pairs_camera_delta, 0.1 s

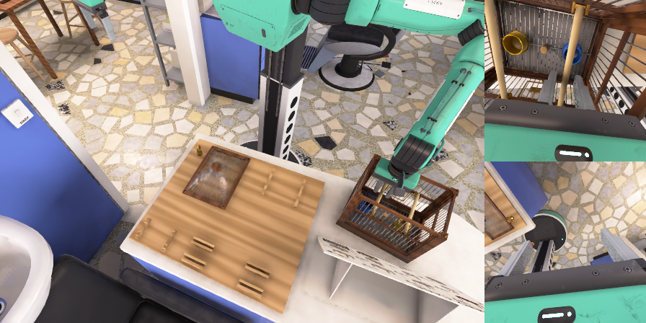R -466 -437 899, 2 58 81, -76 -52 39, 110. L 455 96 879, 3 58 81, -82 -44 35, 28. Base. Camera 930, -2 -59 -81

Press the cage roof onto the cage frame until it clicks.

R: position x=+0 y=+0 z=+0 rotation rx=-0.1 ry=+0.0 rz=+0.0 | L: position x=+0 y=-14 z=-18 | base forward=+0 left=+0 turn_left=+0.0
